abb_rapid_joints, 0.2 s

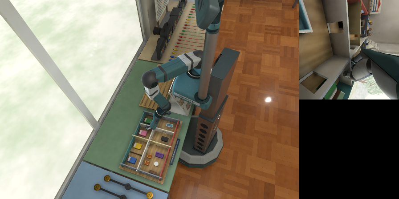R joints -65 75 124 -70 -62, 254 370 842, 66 17 -73, -35 93 -9, 0, tips 15 40 124, 21 56 126, 4 54 125. Torso joints 828. Base. Camera -292 840 2203, 41 -41 -82, -82 -56 -12
MoveAbsJ [-65.4,75.1,124.2,-69.7,-61.6], vmax, fine, tool0;
g_MoveTo 0.3;
Set_thumb [15.0,39.7,123.6];
Set_index [20.8,55.7,126.4];
Set_middle [3.8,54.2,125.2];
Set_torso [827.8];
Set_base [0.0,0.0,0.0];

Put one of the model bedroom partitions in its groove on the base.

MoveAbsJ [-65.4,75.2,124.1,-69.6,-61.7], vmax, fine, tool0;
g_MoveTo 0.0;
Set_thumb [15.0,39.1,123.7];
Set_index [20.8,56.3,126.5];
Set_middle [3.8,54.7,125.2];
Set_base [0.3,0.0,0.0];
